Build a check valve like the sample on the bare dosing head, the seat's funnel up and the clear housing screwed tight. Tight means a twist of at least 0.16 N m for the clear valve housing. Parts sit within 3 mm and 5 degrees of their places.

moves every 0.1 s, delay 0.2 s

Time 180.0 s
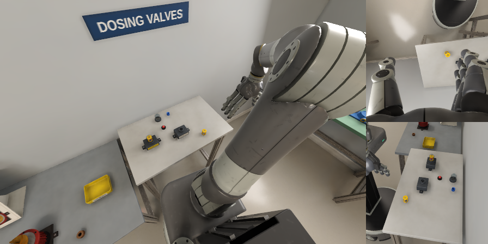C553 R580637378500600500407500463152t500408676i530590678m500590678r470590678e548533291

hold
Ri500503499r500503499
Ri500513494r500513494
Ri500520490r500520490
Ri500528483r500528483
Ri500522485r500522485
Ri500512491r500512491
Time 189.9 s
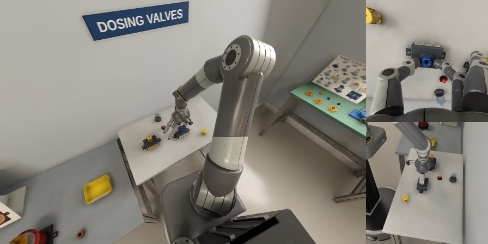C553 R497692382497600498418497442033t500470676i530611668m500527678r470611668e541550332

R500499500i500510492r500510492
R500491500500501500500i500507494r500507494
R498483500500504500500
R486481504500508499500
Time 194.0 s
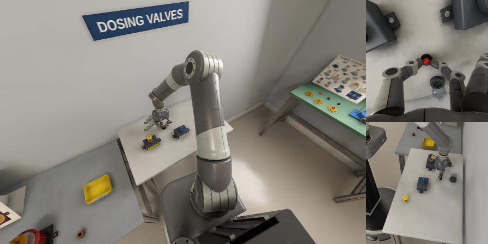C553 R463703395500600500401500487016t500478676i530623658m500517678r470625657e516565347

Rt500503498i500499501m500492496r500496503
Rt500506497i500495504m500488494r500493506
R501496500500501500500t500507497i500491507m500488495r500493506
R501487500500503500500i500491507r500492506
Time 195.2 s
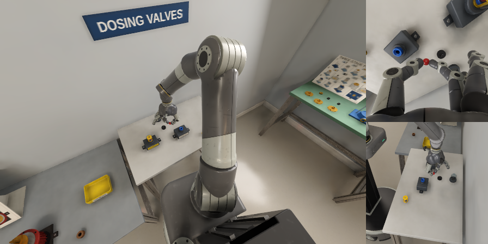C553 R480685389499600501402499521012t500479676i530602673m500515677r470604672e524550333

R531499489499512499500i500498501
R520500493500508500500
R511500496500504500500
R505500498
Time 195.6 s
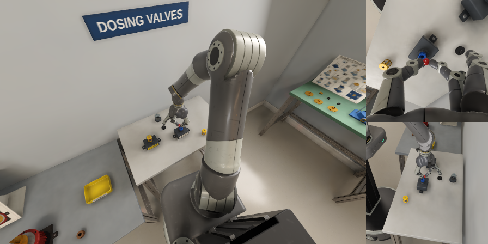C553 R495684383500600500408500540012t500479676i530599675m500515677r470598675e529544325

hold
R500500500
hold
hold
R499504501
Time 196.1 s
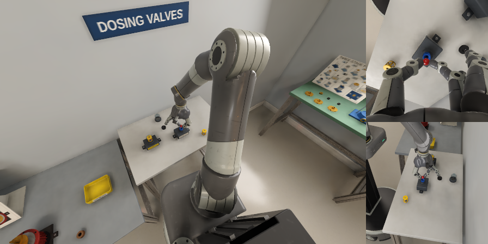C553 R497684383500600500409500542012t500479676i530598675m500515677r470598675e530543323

R499508501
R499509501
R499507500
R499506500
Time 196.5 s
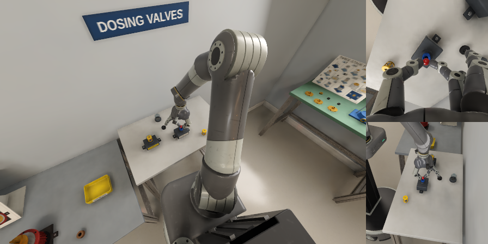C553 R497687383500600500409500542012t500479676i530598675m500515677r470598675e530544325

R500506500t500506498i500499500m500493498r500499500
Rt500502499m500497499
Rt500499500i500501500m500501500r500501500
Rt500498500i500501500m500502500r500501500
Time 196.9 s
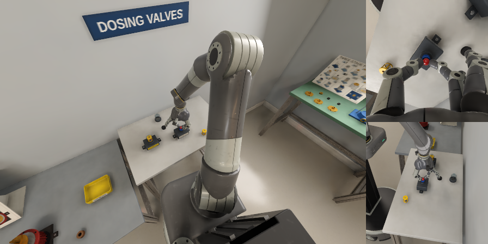C553 R497689383500600500409500542012t500480676i530597675m500515678r470597675e530545327

Rt500496500m500503500
Rt500495500m500504500
Rt500493500i500512492m500508500r500512492
Rt500496500i500519488r500519488
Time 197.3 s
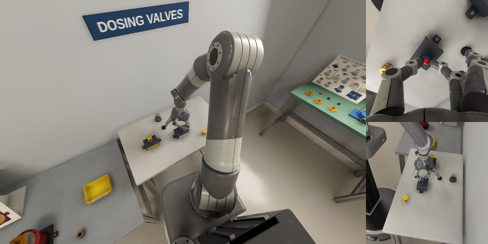C553 R497689383500600500409500542018t500477676i530599675m500518678r470599675e530545327

Rt500498500i500520487r500520487
R500499500500501500500t500497500i500514489m500505500r500515489
R500492500500503500500t500492500i500508493m500509500r500508493
R502484500500505500500i500505496r500504496
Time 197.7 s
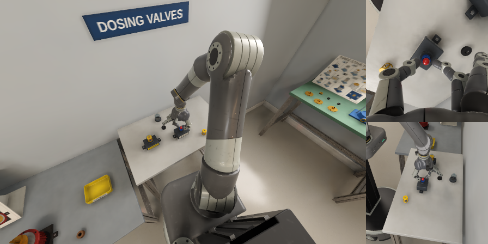C553 R497689383500600500409500542029t500472676i530618663m500525678r470618663e530545327

R513481499500509500500r500505496
R526483499500513500500r500503497
R537490499500516500500i500502498r500505496
R543497500499517500500r500502498
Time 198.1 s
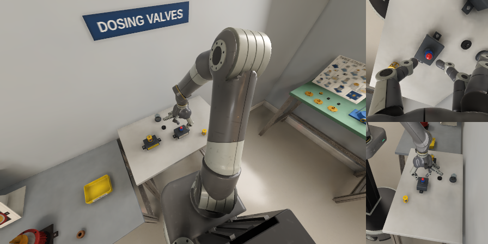C553 R501683383500600501415500552045t500465676i530623659m500533678r470622659e530542322

R545500500499517500500
R546502499500517500500
R545506499500517500500e515501499
R542511499500516499500e516504504
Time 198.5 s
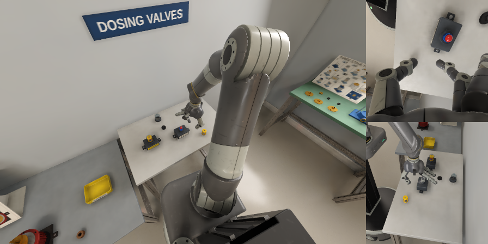C553 R520681383500600500431500573046t500464676i530624657m500533678r470625657e535540317

R534519500500515499500e512508511
R524524500500514500500
R512521500500510500500
R505515499500506499500
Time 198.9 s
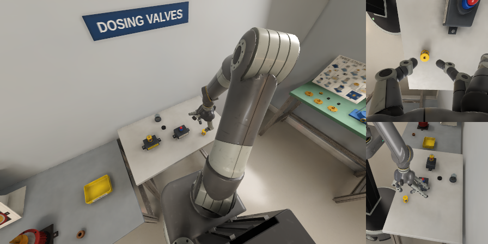C553 R536688383500600500451500587046t500464676i530624657m500533678r470625657e541542319

R501508499
hold
hold
hold
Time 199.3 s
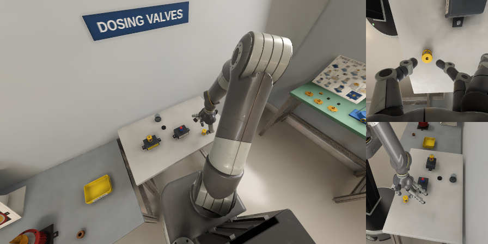C553 R539693382500600500458500591046t500464676i530624657m500533678r470625657e543545324

hold
R500507500
R500514500
R500516500
R500513500
